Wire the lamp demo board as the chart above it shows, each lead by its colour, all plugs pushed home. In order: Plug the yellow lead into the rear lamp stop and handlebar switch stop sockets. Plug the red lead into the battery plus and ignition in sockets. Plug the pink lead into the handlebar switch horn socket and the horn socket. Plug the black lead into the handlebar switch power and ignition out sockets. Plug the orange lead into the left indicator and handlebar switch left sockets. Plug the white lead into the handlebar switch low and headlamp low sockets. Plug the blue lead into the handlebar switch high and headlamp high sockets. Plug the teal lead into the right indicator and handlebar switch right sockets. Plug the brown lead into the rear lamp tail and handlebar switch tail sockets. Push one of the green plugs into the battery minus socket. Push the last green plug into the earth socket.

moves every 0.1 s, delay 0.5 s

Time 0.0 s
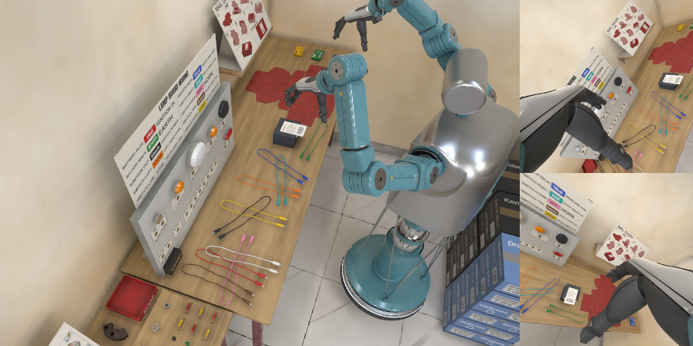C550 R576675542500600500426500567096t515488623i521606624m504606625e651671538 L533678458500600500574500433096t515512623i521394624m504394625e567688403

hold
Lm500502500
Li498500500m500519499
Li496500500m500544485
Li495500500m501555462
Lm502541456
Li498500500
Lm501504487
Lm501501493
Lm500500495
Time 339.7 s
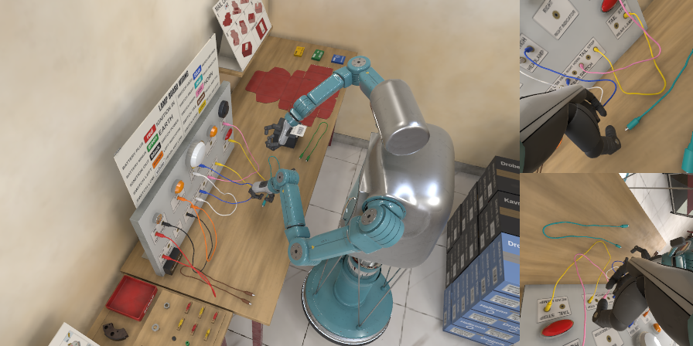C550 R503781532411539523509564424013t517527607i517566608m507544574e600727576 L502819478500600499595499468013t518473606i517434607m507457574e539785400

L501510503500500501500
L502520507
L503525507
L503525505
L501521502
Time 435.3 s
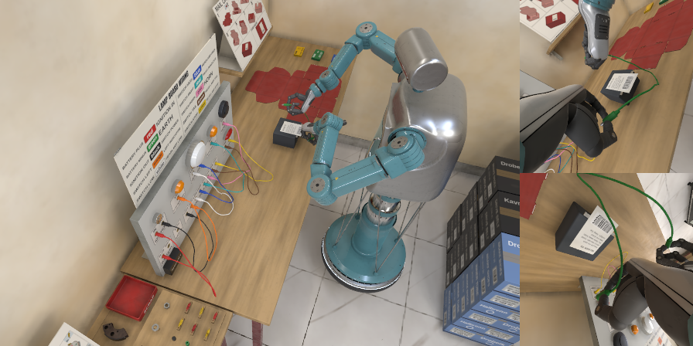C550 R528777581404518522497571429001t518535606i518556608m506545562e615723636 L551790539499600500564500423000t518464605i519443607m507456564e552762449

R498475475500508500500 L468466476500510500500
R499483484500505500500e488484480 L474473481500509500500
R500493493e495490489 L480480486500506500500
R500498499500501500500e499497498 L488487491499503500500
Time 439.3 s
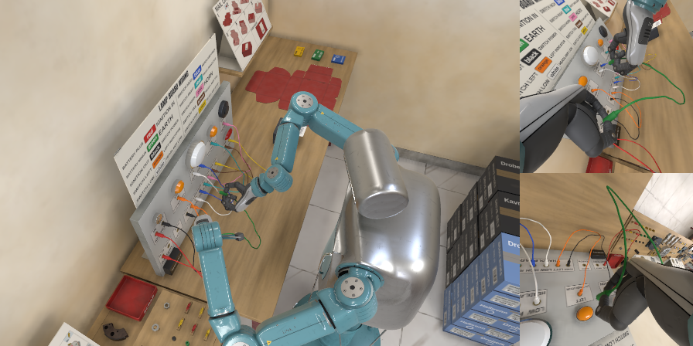C550 R465752432414518547478571433001t518535606i518556608m506545562e531709488 L458755390500600500536500407000t518464605i519444607m507455563e485741306

hold
hold
hold
hold
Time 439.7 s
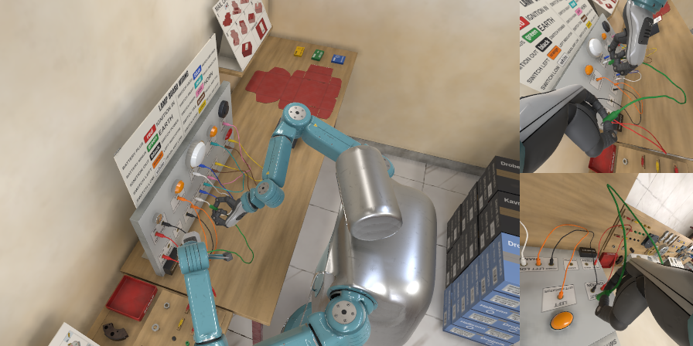C550 R460752420414518548478571433001t518535606i518556608m506545562e526709478 L452755378500600500536500407000t518464605i519444607m507455563e480741296

hold
hold
hold
R501515501500499501500 L499512502
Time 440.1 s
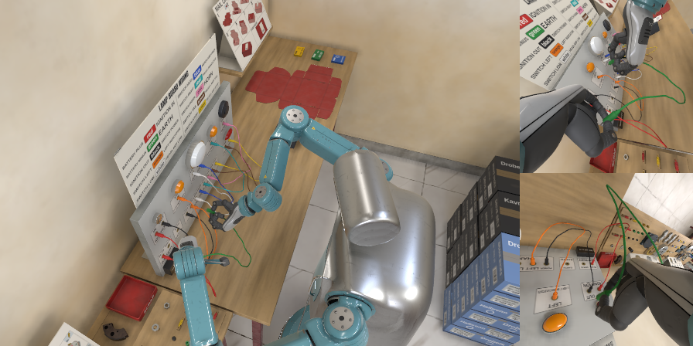C550 R459752419414518547478571433001t518535606i518556608m506545562e526709477 L452755377500600499536500407000t518464605i519444607m507455563e480741295

R502532501500498501500 L497525503
R502547503501497502500 L496537505500501500500
R503556504501496503500 L496544507
R504562504501496504500e501543504 L496545507500501500500
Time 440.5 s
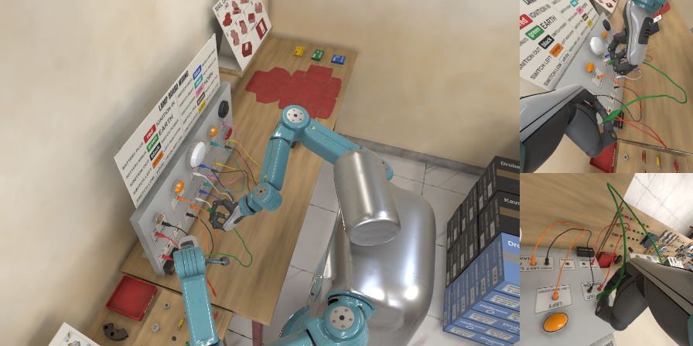C550 R459752419414518547478571433001t518535606i518556608m506545562e526709477 L451755377500600499536500407000t518464605i519444607m507455563e480741295

R503564504501495504500e502542500 L496541506
R497563505501495504500 L497533505501501500500
R488560508501495503500 L498524503
R471548514501495503500 L499513501
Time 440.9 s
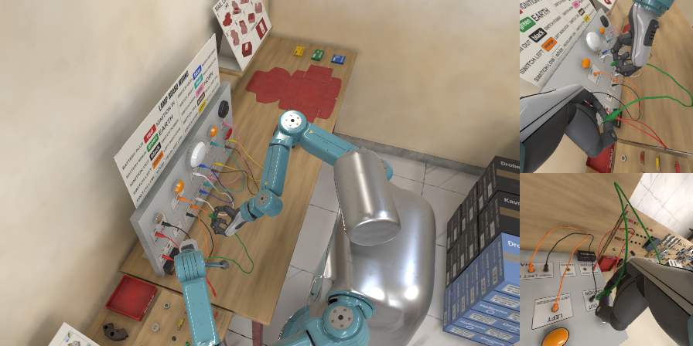C550 R459767420412516545479571433001t517535606i519556608m506545562e525722479 L450767379500600499535500406000t518464605i519444607m507455563e482748295

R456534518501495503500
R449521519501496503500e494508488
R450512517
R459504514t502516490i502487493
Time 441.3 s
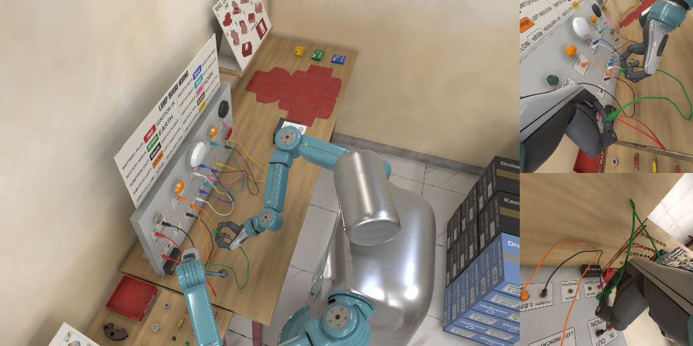C550 R459794422409510539479570432001t517535606i519556608m506545562e527740478 L449783381500600500534500406000t518464605i519444607m507455563e484754295

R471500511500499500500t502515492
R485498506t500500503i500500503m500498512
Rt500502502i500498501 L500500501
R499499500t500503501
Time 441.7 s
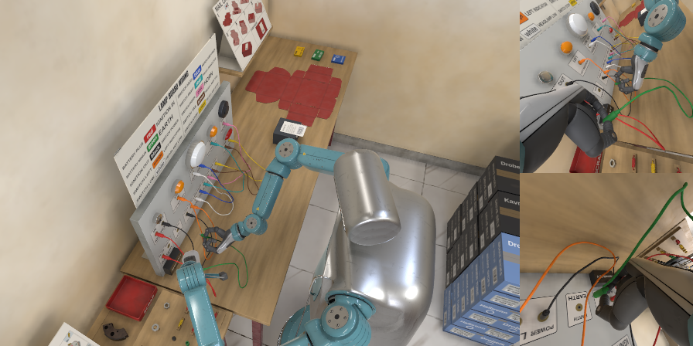C550 R440807429406505534479571432000t518540604i520550604m506545562e525746473 L449785381500600500534500406000t518464605i519444607m507455563e484755295

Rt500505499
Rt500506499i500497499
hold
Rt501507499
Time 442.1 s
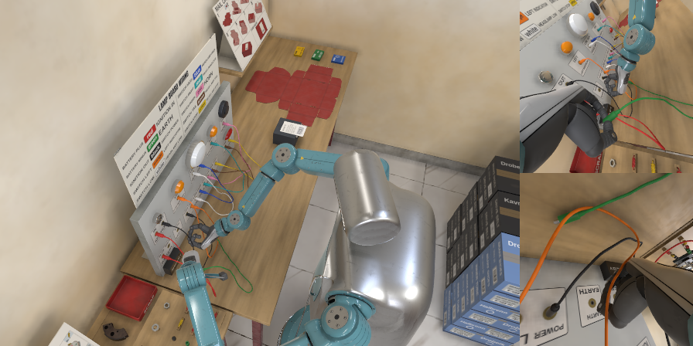C550 R430808432406505533480571432000t517539606i520550607m506543568e524746471 L449785381500600500534500406000t518464605i519444607m507455563e484755295

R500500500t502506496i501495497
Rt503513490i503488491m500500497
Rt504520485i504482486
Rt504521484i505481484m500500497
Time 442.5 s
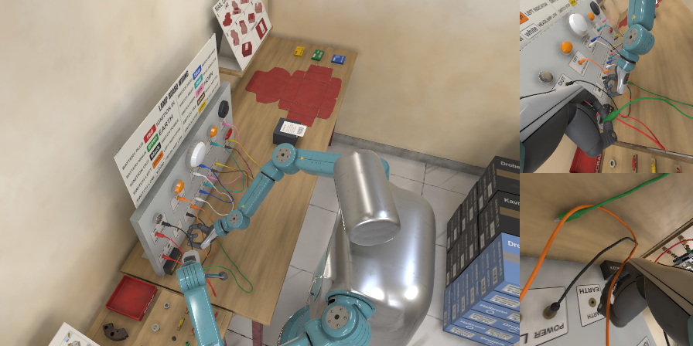C550 R430808432406505533480571432000t517540608i519551608m506543574e524746471 L449785381500600500534500406000t518464605i519444607m507455563e484755295

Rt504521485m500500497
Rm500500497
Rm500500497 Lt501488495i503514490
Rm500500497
